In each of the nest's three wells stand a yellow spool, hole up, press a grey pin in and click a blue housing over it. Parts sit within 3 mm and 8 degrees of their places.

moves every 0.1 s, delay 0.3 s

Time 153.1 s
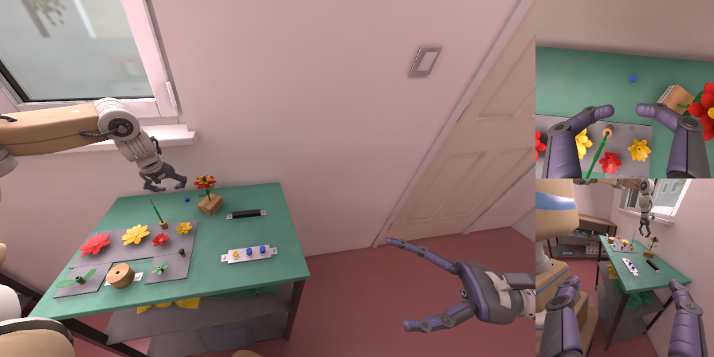C537 R566591291406522528524481595126t500426646i500574647e628580217 L414605375490592538596499528027t500522630i500479631e388530308

L505522510
L503516505
L501510502
L501504500
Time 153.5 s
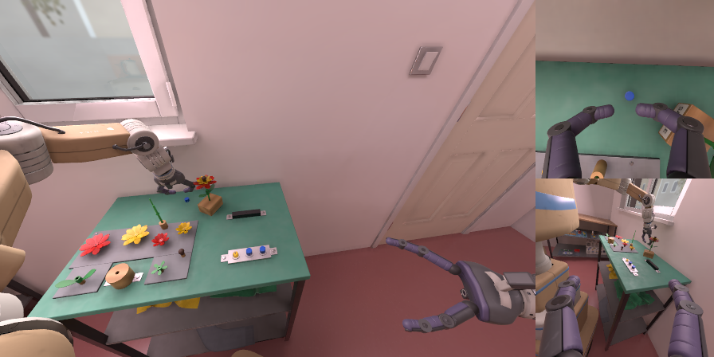C537 R566591291406522527523481595126t500426646i500574647e628580216 L414619385490592539597500523027t500522630i500479631e395535314

hold
hold
hold
hold
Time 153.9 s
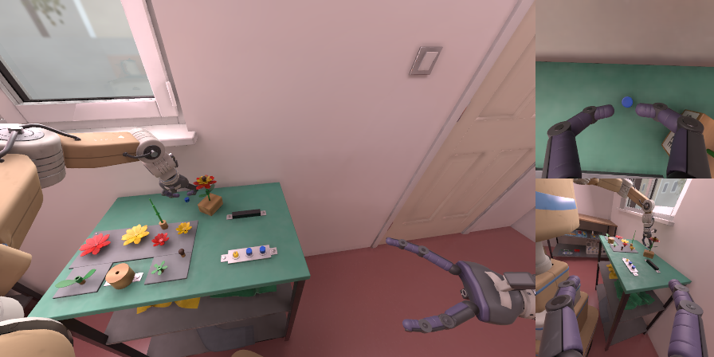C537 R566591291406522527523481595126t500426646i500574647e628580216 L415625387491591540597500522027t500522630i500479631e397538315

hold
L501498499
hold
L501498499
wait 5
L500505500
L500512502
L499515503
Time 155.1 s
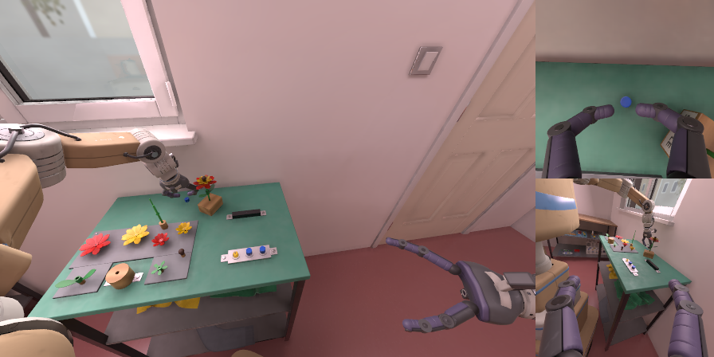C537 R566591291406522527523481595126t500426646i500574647e628580216 L415625387491591540597500522027t500522630i500479631e397538316

L499515504
L500511502
L500506501500500500500
L499501500
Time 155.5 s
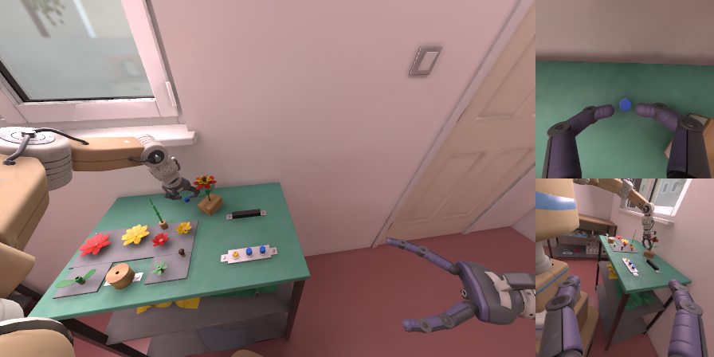C537 R566591291406522527523481595126t500426646i500574647e628580216 L415629388491591540597500522027t500522630i500479631e399540317

hold
hold
hold
hold
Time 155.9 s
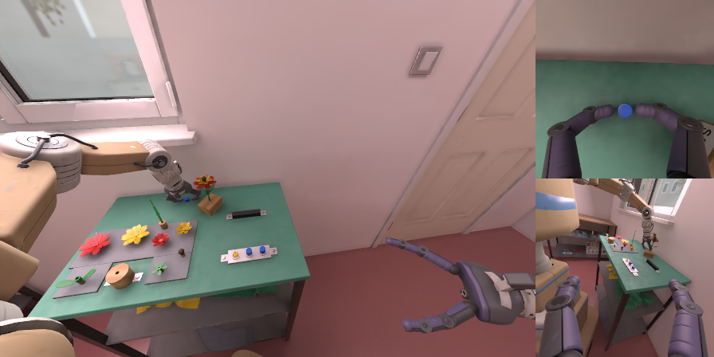C537 R566591291406522527523481595126t500426646i500574647e628580216 L415633389491591539597500522027t500522630i500479631e400542318

hold
Lt500496500i500505500
hold
Lt500496500i500505500
Lt500497500i500505500
Lt500497500i500505500
Lt500497500i500505500
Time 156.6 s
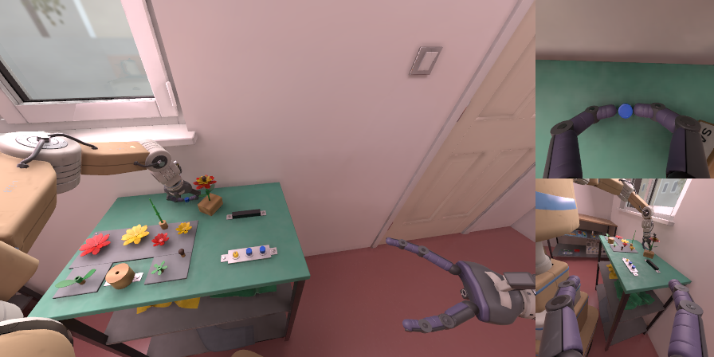C537 R566591291406522527523481595126t500426646i500574647e628580216 L415633389491591539597500522020t500519630i500482631e400542318

Lt500501499i500502499
Lt500500498i500503497
L500499499
Lt500496499i500504499
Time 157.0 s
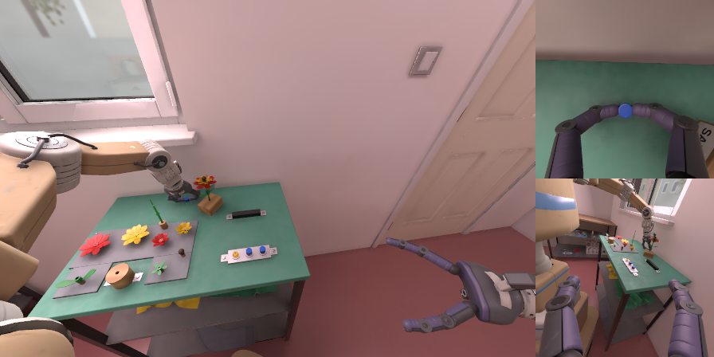C537 R566591291406522527523481595126t500426646i500574647e628580216 L415633389491591540597500522015t500517631i500486631e400542318

hold
hold
Lt500498499i500504498
L500494498
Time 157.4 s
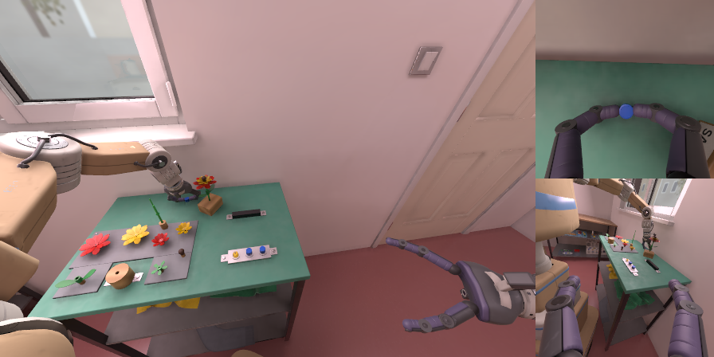C537 R566591291406522527523481595126t500426646i500574647e628580216 L415633389491591539597500522015t500517629i500486630e401542318

L500487498
L500475496
L499461491500499500500
L497455482500495500500e488477490
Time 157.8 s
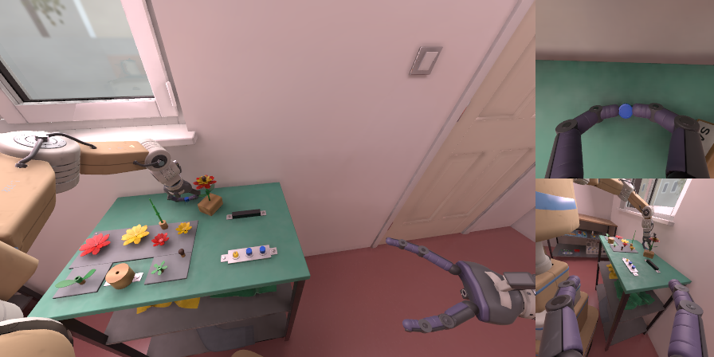C537 R566591291406522527523481595126t500426646i500574647e628580216 L415632389491591539597500522014t500517630i500486631e400542318

L495457472499488500500
L499460465499490500500
L508465462500499500500
L520473463499507500500
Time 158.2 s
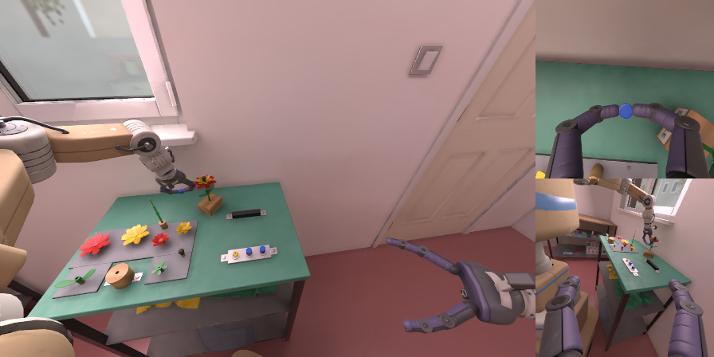C537 R566591291406522527523481595126t500426646i500574647e628580216 L414616384489591539596500527014t500517630i500486631e395535314

L533482466499512500500
L542493472499515501500e509486504
L546504479499516500500e517486510
L549511484499516500500
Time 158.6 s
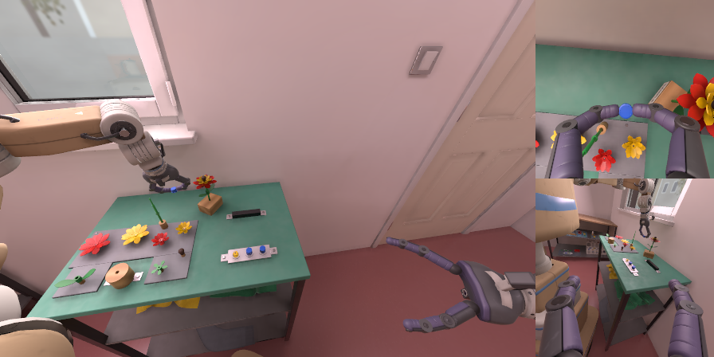C537 R566591291406522527523481595126t500426646i500574647e629580216 L420603369490591540597499526014t500517630i500486631e388529308

L549517487499515500500
L546517489499513499500
L543516490499512499500
L535513492500510499500
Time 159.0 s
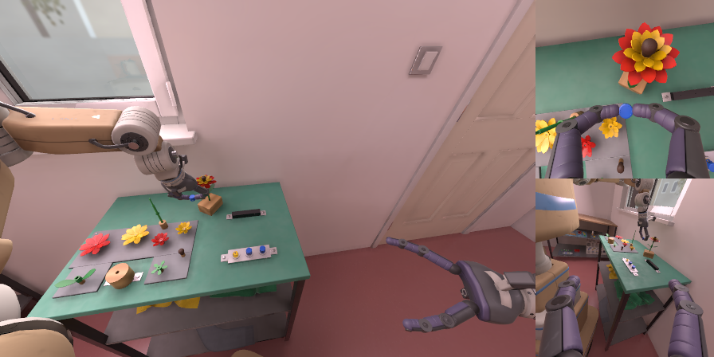C537 R566591291406522527523481595126t500426646i500574647e628580217 L440606361498591541600500503014t500517630i500486630e394525311

L528510494500508499500
L522508495500506499500
L515505496500504500500
L509503497500503500500
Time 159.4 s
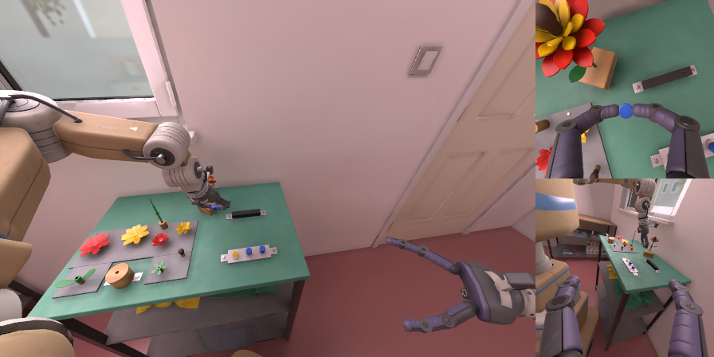C537 R566591291406522527523481595126t500426646i500574647e628580216 L457613358505591540599500487014t500517630i500486630e405526318

L504500498
hold
hold
hold
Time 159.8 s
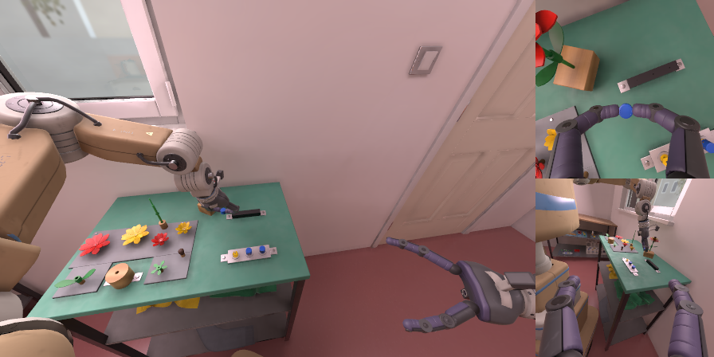C537 R566591291406522527523481595126t500426646i500574647e628580216 L463615356507592540598500481014t500517630i500486630e410528321

hold
hold
L498499500
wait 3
B496502500
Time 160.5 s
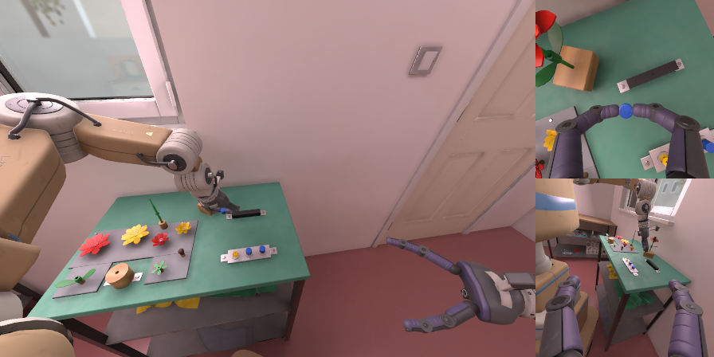C537 R566591291406521527523481595126t500426646i500574647e628580216 L463615357508592539598500481014t500517630i500486630e410528321

B485506500
B473512500
B470514499
B476510499
hold
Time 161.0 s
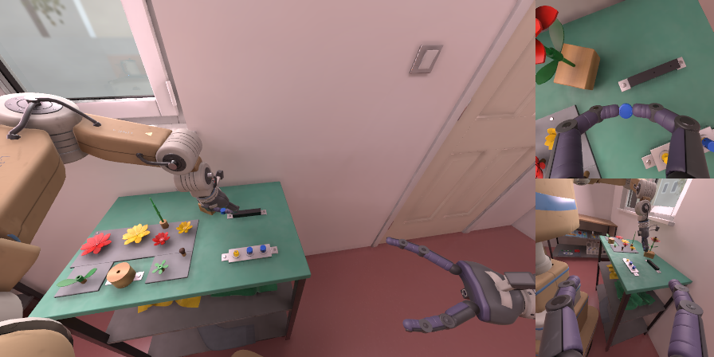C537 R566591290406521527523481595126t500426646i500574647e627580215 L462615356507592539598500481014t500517630i500486630e409528319

hold
hold
hold
hold
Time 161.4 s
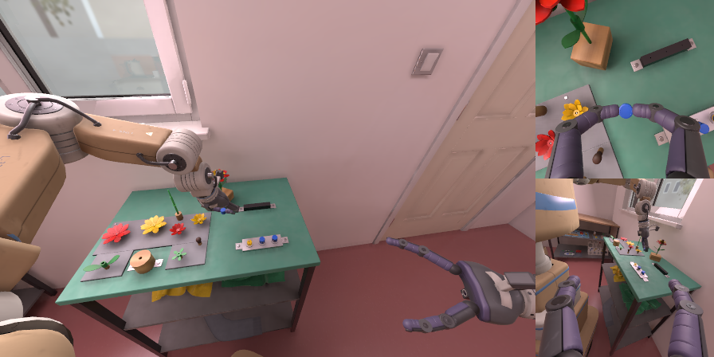C537 R567591291406522528524480595126t500426646i500574647e630580218 L464615357508591540598500481014t500517630i500486630e412528322

hold
hold
L502493495
L506488489500501500500
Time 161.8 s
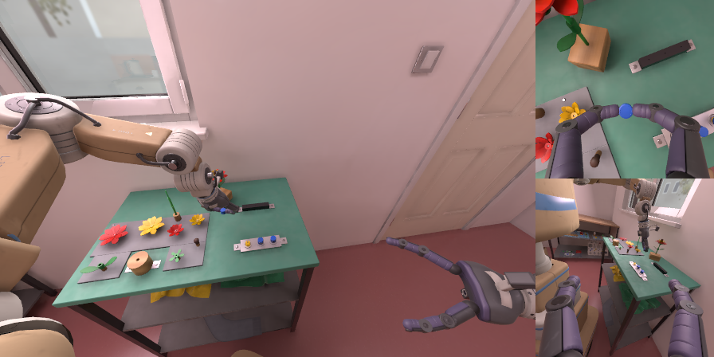C537 R566591291406522527523481595126t500426646i500574647e628580216 L463615357508592540598500481014t500517630i500486630e410528321

L514490479500505500500
L522497469500510500500
L529502462500514500500
L531507460500515500500
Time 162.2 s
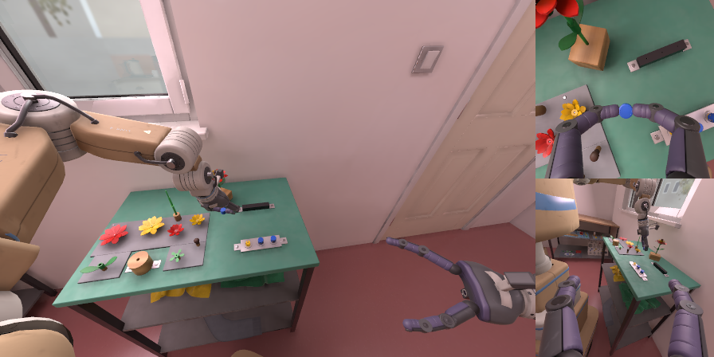C537 R566591291406521527523481595126t500426646i500574647e628580216 L464613354508592539598500481014t500517630i500486630e411526320

L528511465500513500500
L523515472500510499500
L515519483500506499500e521510505
L507520492e512513504
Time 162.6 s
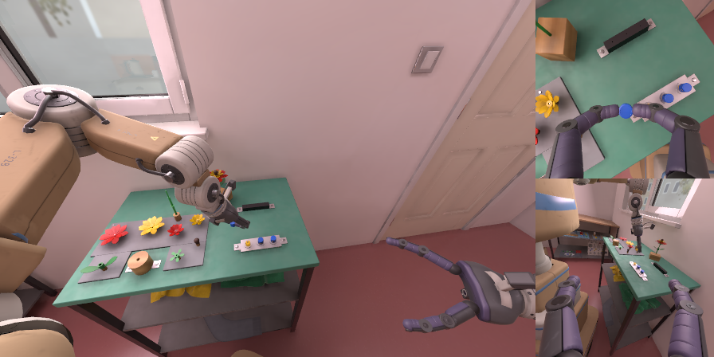C537 R566591291406521527523481595126t500426646i500574647e628580216 L476614340515591538593500463014t500517630i500486630e419526323

L503516498
L501511500
L499505500
hold
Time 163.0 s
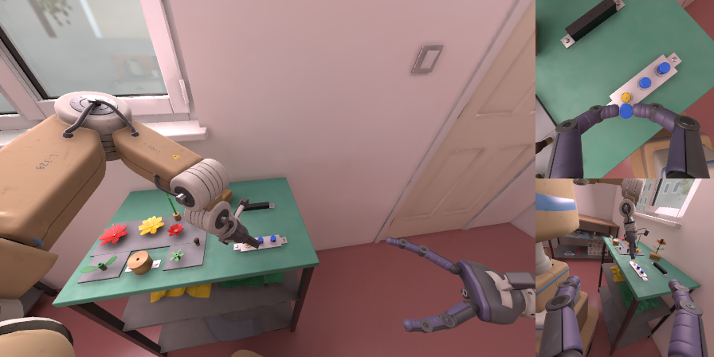C537 R566591291406521527523481595126t500426646i500574647e628580216 L483622332518591537589500454014t500517630i500486630e428530325

hold
hold
hold
hold
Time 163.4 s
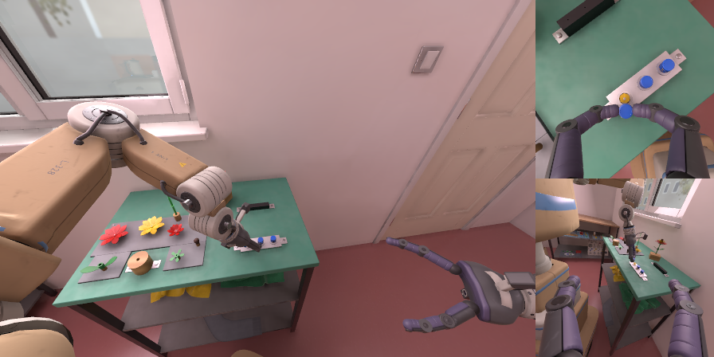C537 R566591291406521527523481595126t500426646i500574647e628580216 L483625332519591536589500454014t500517630i500486630e429533326

L501499504
L503500508
L503501508
L502503506500501500500
L501503503
L500502500500500500500
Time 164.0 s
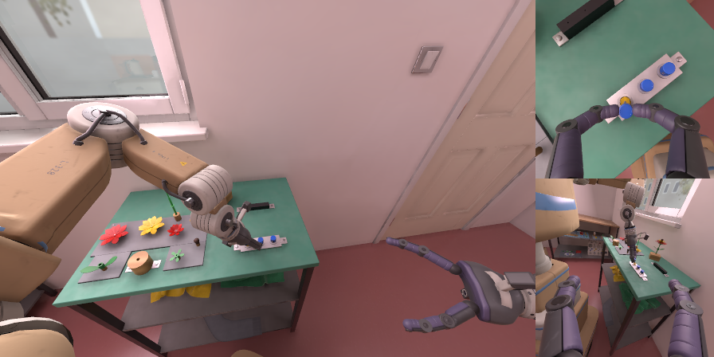C537 R566591291406521527523481595126t500426646i500574647e628580216 L484625334519591536589500454014t500517630i500486630e429533326

L499501499
hold
hold
hold
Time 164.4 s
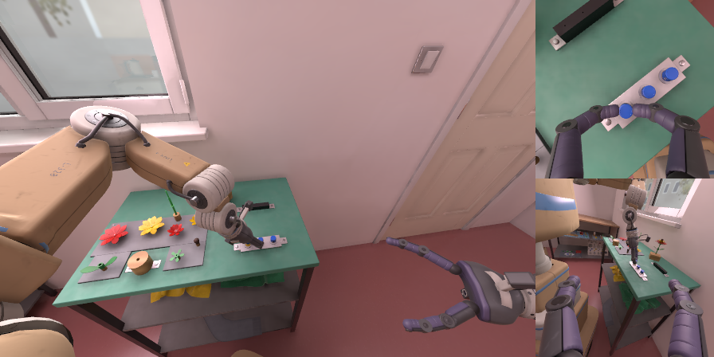C537 R566591291406521527523481595126t500426646i500574647e628580216 L485627336519591536589500454014t500517630i500486630e429534326

hold
L499500499
hold
L499500499
L500500500
hold
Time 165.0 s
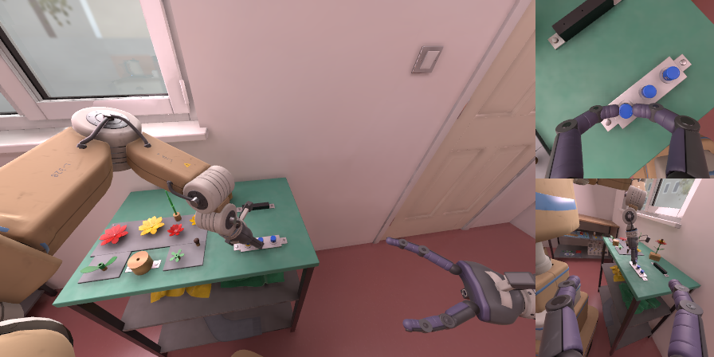C537 R566591291406521527523481595126t500426646i500574647e628580216 L485627336519591536589500454014t500517630i500486630e428535326

L499499500
hold
L498500499
hold
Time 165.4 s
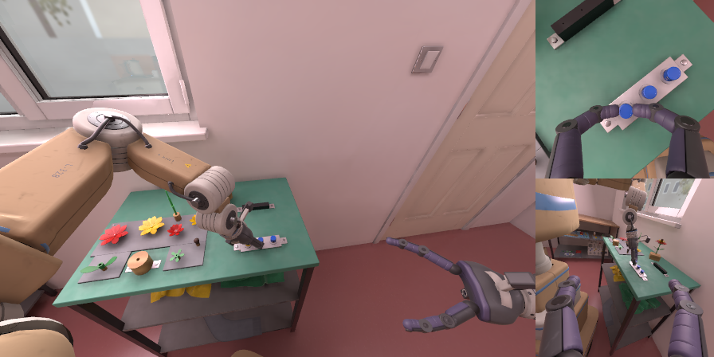C537 R566591291406521527523481595126t500426646i500574647e628580216 L485628336519591536589500454014t500517630i500486630e429535326

L499500498
hold
L500499498
hold
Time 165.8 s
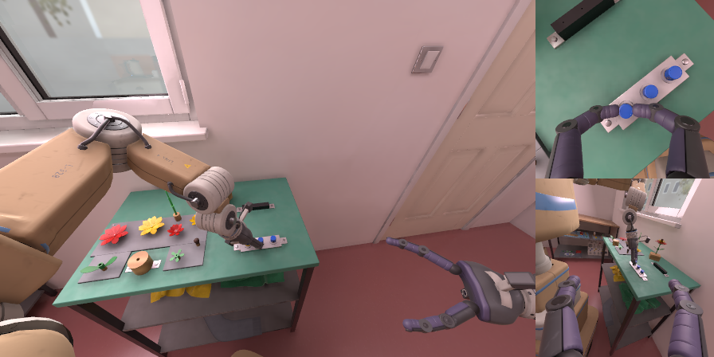C537 R566591291406521527523481595126t500426646i500574647e628580216 L485628336519591536589500454014t500517630i500486630e428536326

L501500499
L501500500
hold
L498499500
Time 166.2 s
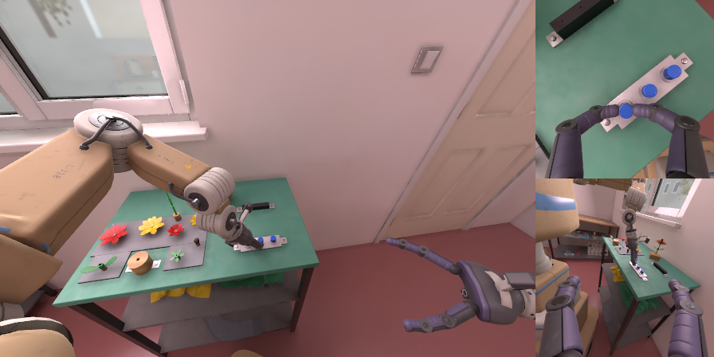C537 R566591291406521527523481595126t500426646i500574647e628580216 L485628336519591536589500454014t500517630i500486630e429536326

hold
hold
L499499499
hold
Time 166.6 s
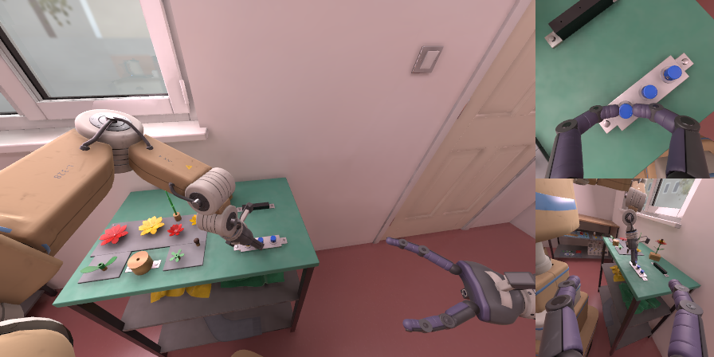C537 R566591291406521527523481595126t500426646i500574647e628580216 L485629336519591536589500454014t500517630i500486630e429536326

hold
Lt500499500i500502499
Lt500499500i500501500
Lt500502500i500498500
Lt500504500i500496500
hold
Li500497500
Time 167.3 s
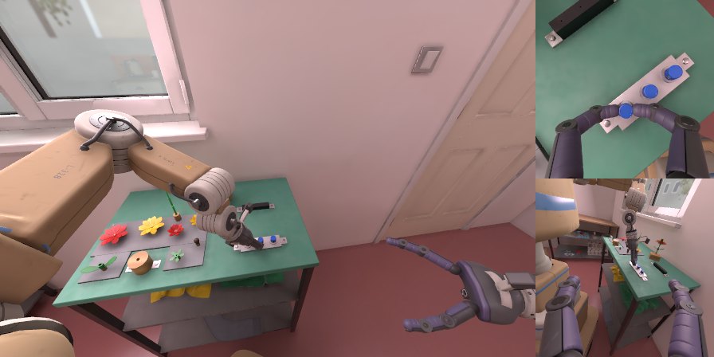C537 R566591291406521527523481595126t500426646i500574647e628580216 L485629336519591536589500454015t500517630i500486631e429536326

Lt500499500i500498500
hold
Li500499500
hold
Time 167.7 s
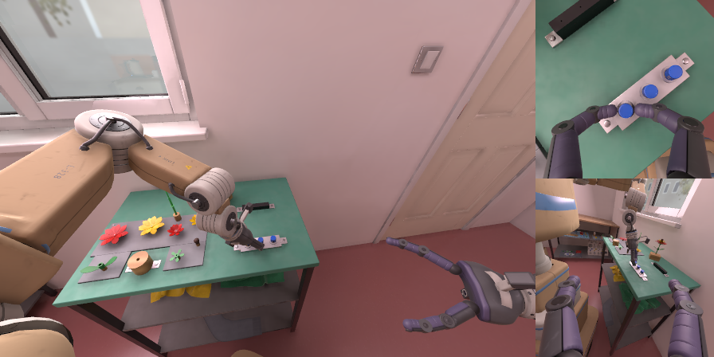C537 R566591291406521527523481595126t500426646i500574647e628580216 L485629336519591536589500454022t500521630i500482631e429536326

L499497499
L499494499
L500491499
L500489500
L500491499
hold
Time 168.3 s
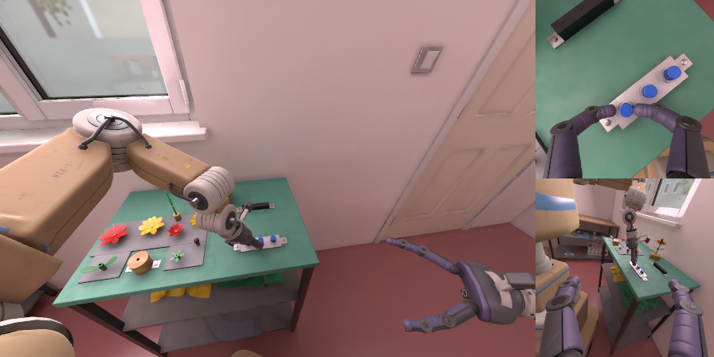C537 R566591291406521527523481595126t500426646i500574647e628580216 L485627336519591536589500454022t500520630i500481631e428535326

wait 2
Lt500495500i500505500
L500499500
Li500505500
L499499499t500497500i500505500
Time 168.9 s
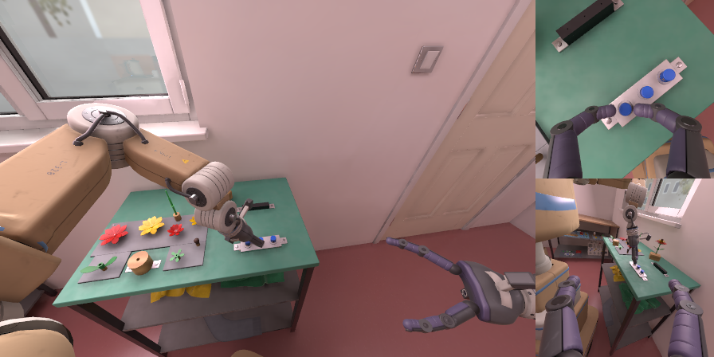C537 R566591291406521527523481595126t500426646i500574647e628580216 L485625336519591536589500454022t500520630i500481631e428533326

Lt500497500i500505500
Lt500497500i500505500
Lt500497500i500505500
Lt500496500i500505500
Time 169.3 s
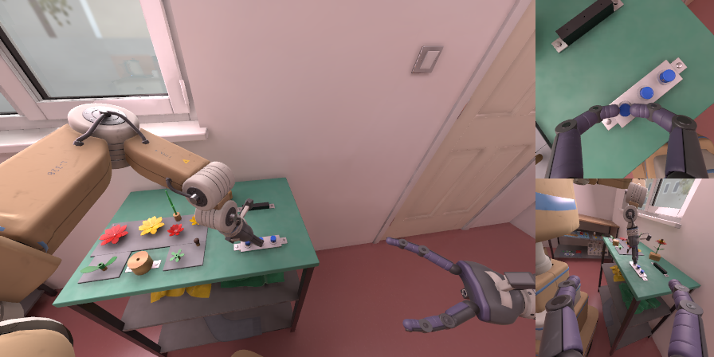C537 R566591291406521527523481595126t500426646i500574647e628580216 L485625336519591536589500454012t500515630i500486631e428533326

Lt500496500i500505500
Lt500496500
Lt500496500
Lt500499499i500502498
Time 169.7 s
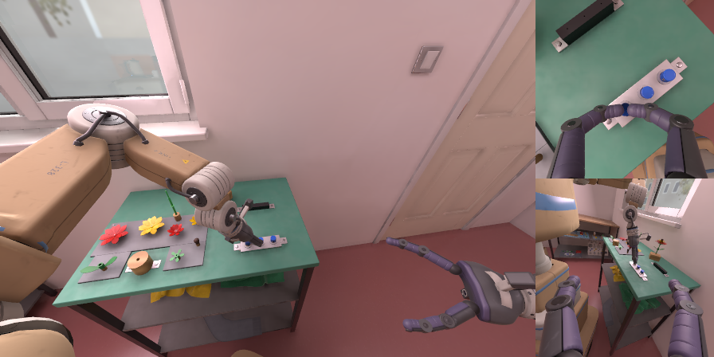C537 R566591291406521527523481595126t500426646i500574647e628580216 L485625336519591536589500454002t500511630i500492631e428533326

Lt500498498i500505497
L499500499
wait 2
L500500500
L500501500
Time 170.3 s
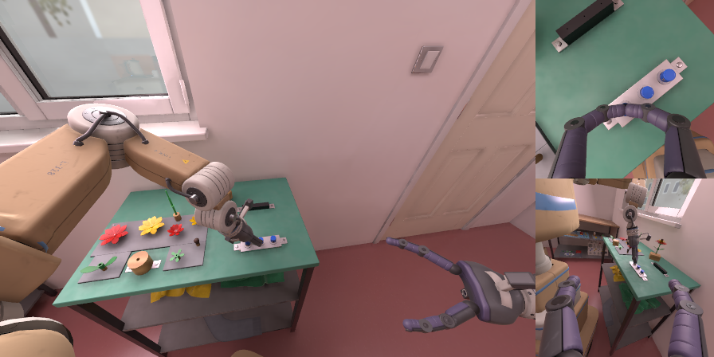C537 R566591291406521527523481595126t500426646i500574647e628580216 L485625336519591536589500454000t500508630i500495631e428533326

L499501499
L499501499
L499502499t500496498i500508496
L499503499t500493496i500512493
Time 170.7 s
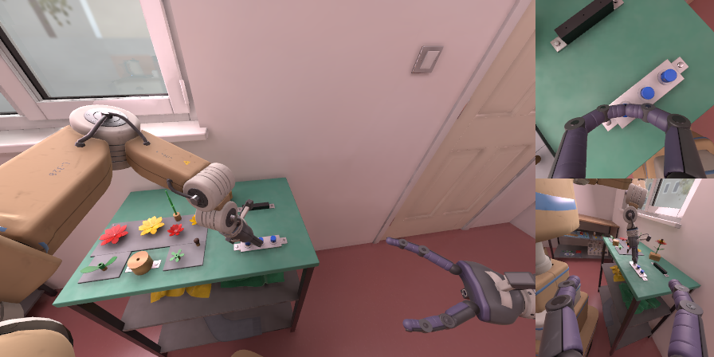C537 R566591291406521527523481595126t500426646i500574647e628580216 L485626336519591536589500454000t500508630i500495631e429534326

L499504499t500492495i500514491
L499505499t500491495i500515491
L499505499
hold
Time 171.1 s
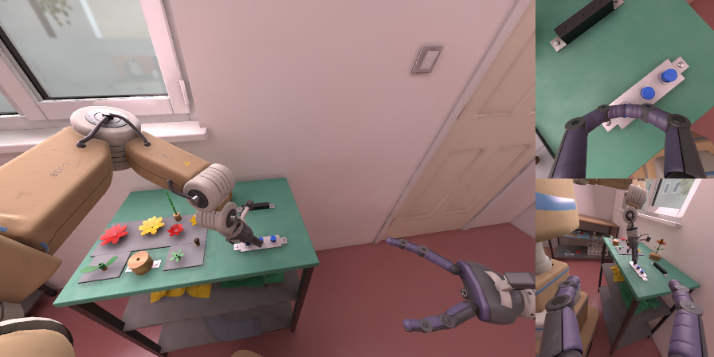C537 R566591291406521527523481595126t500426646i500574647e628580217 L485626337519591536589500454000t500507629i500496630e429534326

hold
L499506499
L499508499
hold
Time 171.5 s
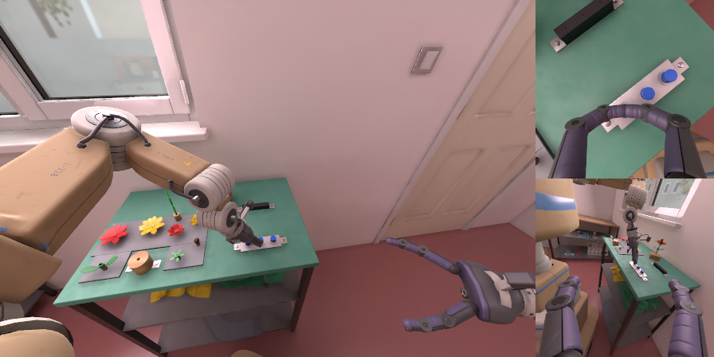C537 R566591291406521527523481595126t500426646i500574647e628580217 L485626337519591536589500454000t500507629i500496630e429535327

L499507499
hold
hold
L499505499i500514493
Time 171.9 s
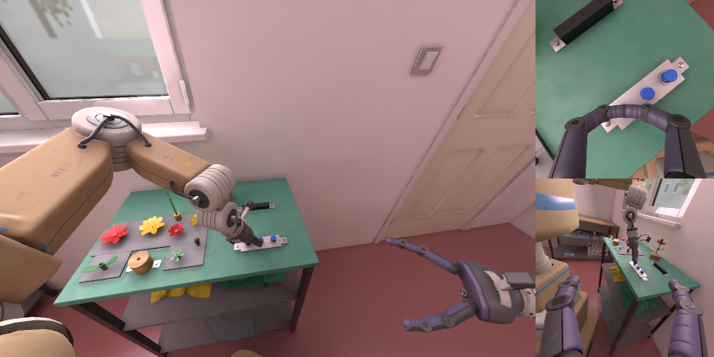C537 R566591291406521528523481595126t500426646i500574647e628580217 L485627337519591537589500454000t500507628i500496629e429535327

L497498498
L497491497
L498490498
L499494498i500514491
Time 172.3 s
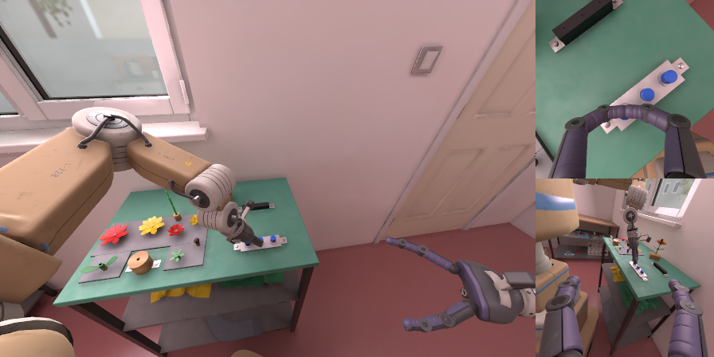C537 R566591291406521527523481595126t500426646i500574647e628580217 L485627337519591536589500454000t500507628i500496629e429535327

hold
hold
L499494499t500492495i500513491
L499486499t500500499i500504497
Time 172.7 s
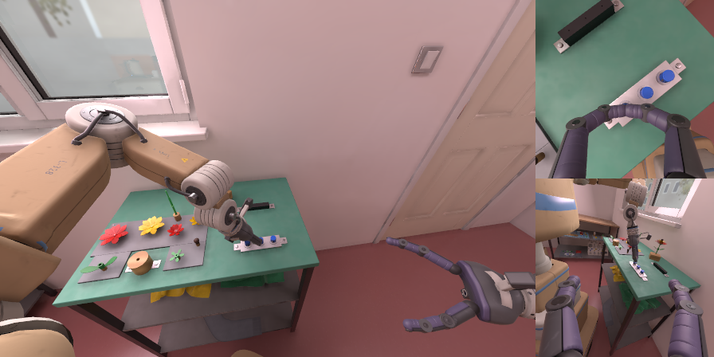C537 R566591291406521527523481595126t500426646i500574647e628580216 L485624336519591536589500454000t500507629i500496630e428533326

L501476501t500516503i500484503
L502469504t500527504i500470504
L503468506t500525504i500470504
L504470507501500500500
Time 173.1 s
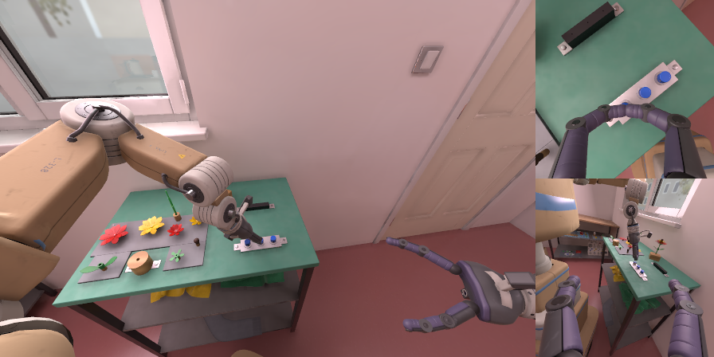C537 R566591291406521527523481595126t500426646i500574647e628580216 L485620336519591536589500454000t500508629i500496630e428531326

L504476506e500485496
L503481505t500501500i500497500e500486496
L502486504
L500491502
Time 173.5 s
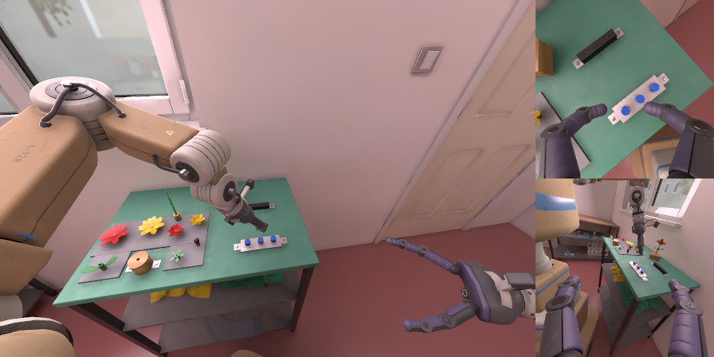C537 R566591291406521527523481595126t500426646i500574647e628580216 L487608339519591537589500454051t500535634i500467634e427523324

hold
L499498500
hold
hold
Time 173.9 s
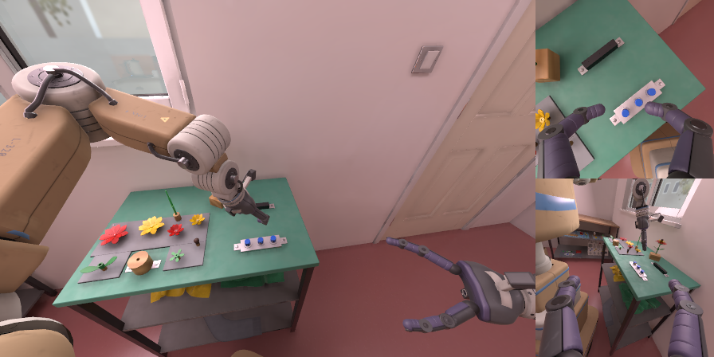C537 R566591291406521527523481595126t500426646i500574647e628580216 L488603340519591537589500454053t500535634i500466634e426518322

hold
hold
hold
hold
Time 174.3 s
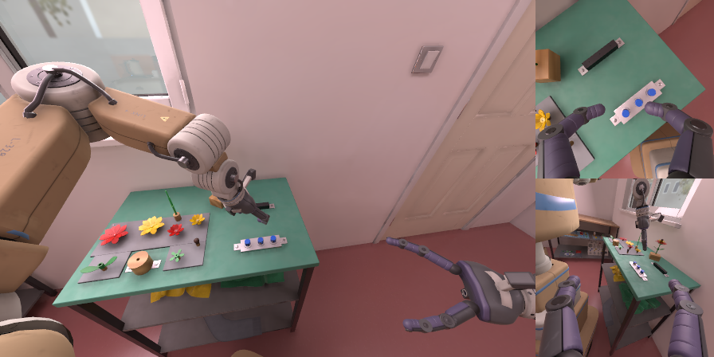C537 R566591291406521527523481595126t500426646i500574647e628580216 L488603341519591537589500454053t500535634i500466634e426518322

hold
hold
hold
hold
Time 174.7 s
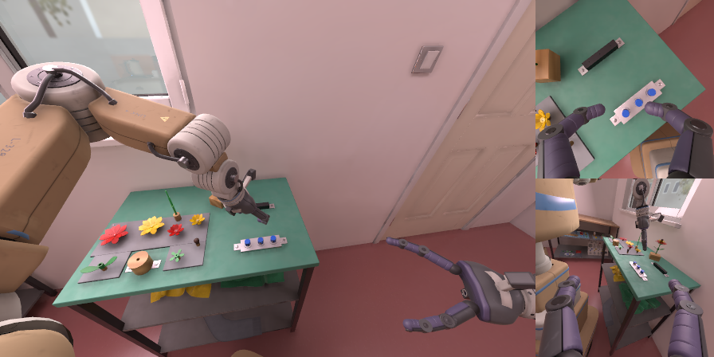C537 R566591291406521527523481595126t500426646i500574647e628580216 L488603341519591537589500454053t500535634i500466634e426518322

done
